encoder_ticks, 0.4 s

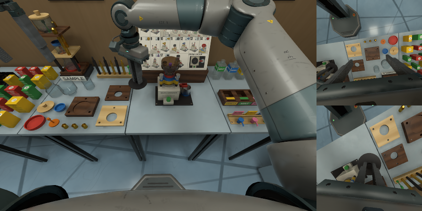R joints 103 4 -93 85 -77 89 -63, 576 96 177, 0 0 -100, 58 82 0, 20. L joints 130 64 -99 107 -64 111 -133, 479 408 351, 0 0 -100, 0 100 0, 128. Torso joints 676. Base. Camera 131 2 544, 61 -1 -79, -1 -100 0
3223,2088,987,3020,1173,3058,1327,20,3532,2774,925,3264,1317,3309,530,128,676,0,0,2048

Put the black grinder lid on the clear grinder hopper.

3294,2133,1031,2972,1234,3142,1252,15,3532,2773,925,3264,1317,3309,531,128,677,0,0,2048
